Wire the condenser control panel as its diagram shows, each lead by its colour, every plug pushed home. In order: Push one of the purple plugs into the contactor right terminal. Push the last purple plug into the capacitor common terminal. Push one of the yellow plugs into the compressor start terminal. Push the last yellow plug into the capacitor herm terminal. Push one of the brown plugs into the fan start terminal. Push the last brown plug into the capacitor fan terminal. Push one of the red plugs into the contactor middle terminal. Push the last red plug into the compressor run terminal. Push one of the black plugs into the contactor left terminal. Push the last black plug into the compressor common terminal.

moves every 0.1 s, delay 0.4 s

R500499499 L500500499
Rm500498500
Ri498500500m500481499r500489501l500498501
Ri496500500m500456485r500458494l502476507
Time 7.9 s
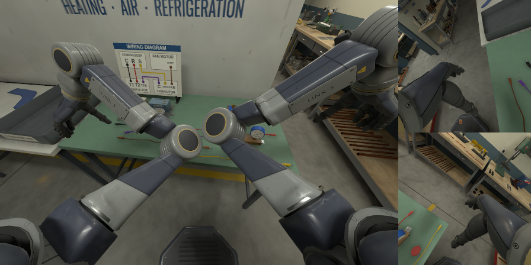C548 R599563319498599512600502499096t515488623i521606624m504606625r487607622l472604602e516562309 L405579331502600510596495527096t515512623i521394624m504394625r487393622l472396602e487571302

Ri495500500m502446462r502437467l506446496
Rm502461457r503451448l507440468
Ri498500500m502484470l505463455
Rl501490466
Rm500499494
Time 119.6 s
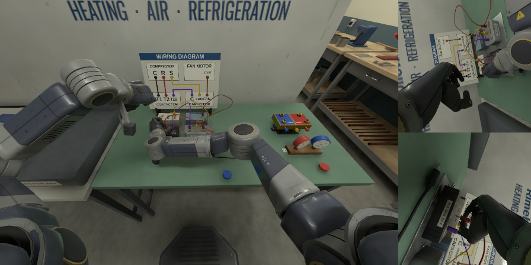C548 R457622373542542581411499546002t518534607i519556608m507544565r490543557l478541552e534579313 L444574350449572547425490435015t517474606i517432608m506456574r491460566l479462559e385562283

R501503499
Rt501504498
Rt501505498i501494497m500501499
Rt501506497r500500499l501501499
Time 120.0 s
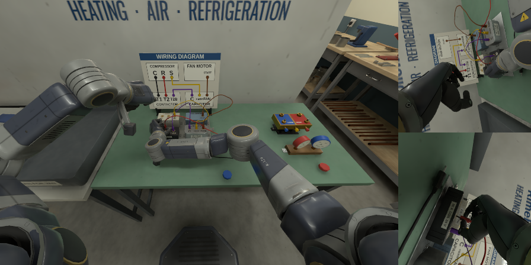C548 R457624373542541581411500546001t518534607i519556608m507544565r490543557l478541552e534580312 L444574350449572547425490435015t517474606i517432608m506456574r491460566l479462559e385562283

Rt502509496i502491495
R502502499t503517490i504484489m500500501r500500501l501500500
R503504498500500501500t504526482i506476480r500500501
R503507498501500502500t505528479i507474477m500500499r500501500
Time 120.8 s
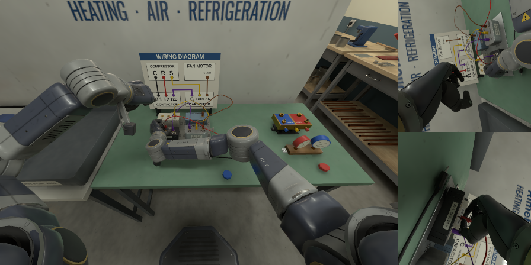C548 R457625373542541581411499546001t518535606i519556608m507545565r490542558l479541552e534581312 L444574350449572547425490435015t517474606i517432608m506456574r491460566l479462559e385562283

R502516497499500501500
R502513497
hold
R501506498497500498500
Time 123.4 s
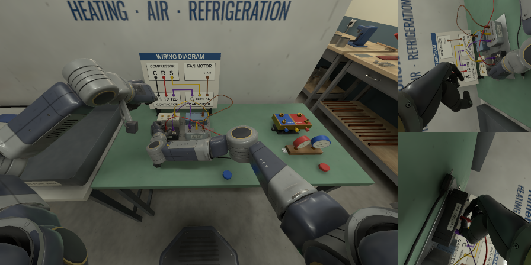C548 R457627372542542581411499546001t517535606i518558610m507544565r490542558l478541552e534582312 L446574351451574546425492434017t517475606i517430608m506456574r491460566l479462559e386564284

R542479479489505510500m499500506l501498505e545496511 L522512524497492483500
R560477486484507517500m499500505r500500502e567502508 L527514523496492483500
R568476491482508522500e578508499 L530515521495492483500
R571476495482509525500r500500502l500500502e582511488 L534516518495492483500
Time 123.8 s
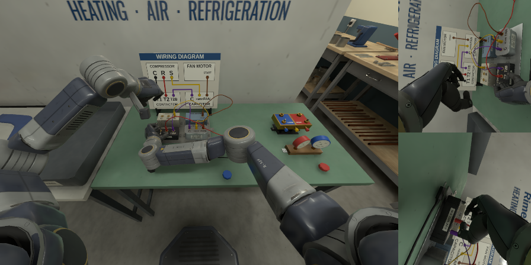C548 R453623363542543580412499547012t517528607i518565608m507544566r490542559l478541553e531580311 L451578362465586538432505426017t517475606i517430608m506456574r491460566l479462559e391569290

R571475499483510527500m500500501r500500502e580513476 L539518514494491483500
R570474504485511529500e577519463 L546520508493491482500
R569473508488511531500r500500502e568522453 L552520503493492483500
R569474513491511532500e557523446 L558519496492492484500
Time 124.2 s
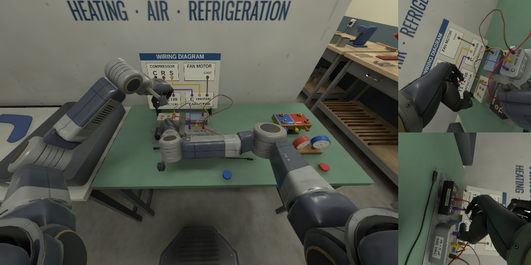C548 R476614356535568565417489555015t517526606i517568608m506543573r490541562l479539558e558581314 L463585372485595528445516418017t517475606i517430608m506456574r491460566l479462559e399575296

R567474517494511532500e543524444 L562518491492492484500
R566475519498511532500r500499501e529524445 L562518487491491484500
R565476520500512531500e518523450 L561520484491491485500
R564476520502512530500e508522458 L559525483491492487500
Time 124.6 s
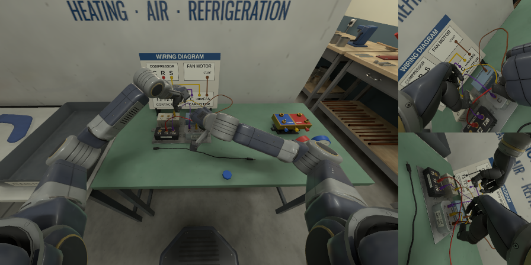C548 R501605356512588545433473569015t517526606i517568608m506543574r490541564l478539559e592589298 L481593376506598518460519410017t517475606i517430608m506456574r491460566l479462559e411582302

R562478519504512529500e501520466 L555531482491492489500
R558480517505511525500e498515476 L551537480491494490500
R550483514504510519500e497510485 L544538480492496492500
R528490507503506510500e498505494 L525524487495498495500
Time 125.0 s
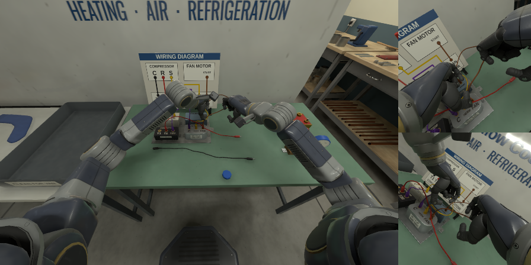C548 R533592365469586541469450581015t517526606i517568608m506543574r490540566l478539559e606599274 L512603371530595506478513403017t517475606i517430608m506456574r491460566l479462559e427589307

R507496501501502503500 L507506496499499498500
L498499500
hold
R498500499
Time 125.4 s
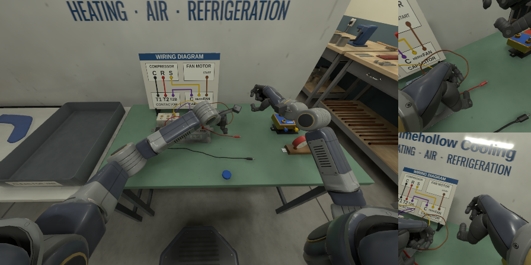C548 R558583373448567553505440580015t517526606i517568608m506543574r490540566l478539559e605606262 L536618362543590496488501401017t517475606i517430608m506456574r491460566l479462559e441596305

hold
R498500499
R496500499
hold
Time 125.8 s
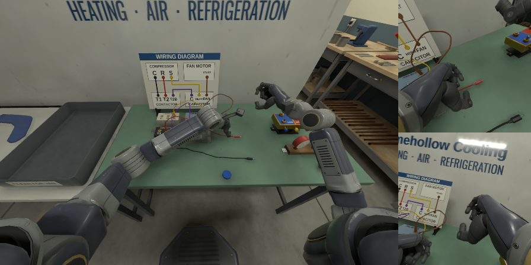C548 R561582374447565555508439579015t517526606i517568608m506543574r490540566l478539559e606606262 L538620362545589495489500401017t517475606i517430608m506456574r491460566l479462559e443597305

hold
hold
R505499494501501500500t500499500i500501499 L509500498501500500500
R511498490501503501500 L518502498501499501500
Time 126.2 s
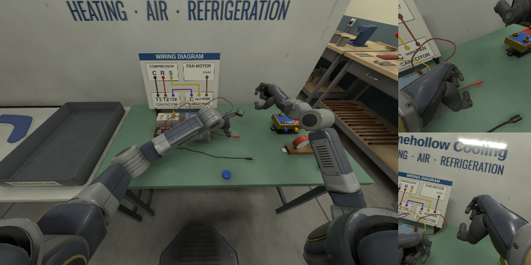C548 R560582374447565555508440579015t517526606i517568608m506543574r490540566l478539559e605607262 L538620362545589495489500401017t517475606i517430608m506456574r491460566l479462559e443597305

R516498488501504502500i500501500 L520507501501498501500
R518499488501504502500 L518512504501497500500
R519499488501504501500 L515514506500496500500
R520499487500504501500 L513515507500496500500
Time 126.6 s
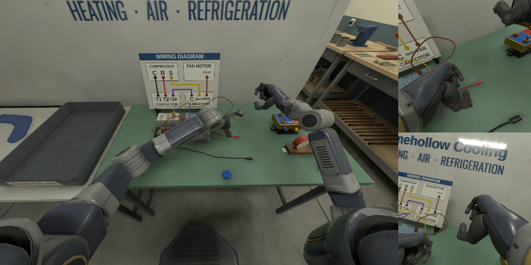C548 R561582373447564555508439579016t517525606i517569608m506543574r490540566l478539559e605607261 L540620361545589496489501401017t517475606i517430608m506456574r491460566l479462559e444597305

R520499487500504502500 L511516507500496499500
R519499488501504502500e498503486 L509515507500496499500
R516499490501504501500 L506513506500496499500
R512499492500503501500 L504510504500496499500
